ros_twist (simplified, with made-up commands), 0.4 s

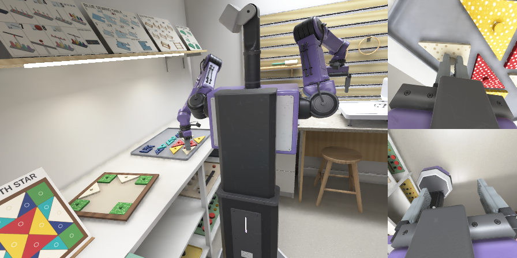R 474 -346 323, 0 0 -100, 0 -100 0, 94. L 264 438 30, 0 0 -100, 79 62 0, 13. Base. Camera -834 -142 564, 86 41 -32, 40 -91 -11

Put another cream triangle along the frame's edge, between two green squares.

right_twist: {linear: {x: 0.000, y: 0.000, z: 0.000}, angular: {x: 0.00, y: 0.00, z: 0.00}}
right_gripper: {position: 0.094}
left_twist: {linear: {x: -0.038, y: 0.023, z: 0.093}, angular: {x: 0.00, y: 0.00, z: -0.11}}
left_gripper: {position: 0.000}
cmd_vel: {linear: {x: 0.000, y: 0.000}, angular: {z: 0.000}}
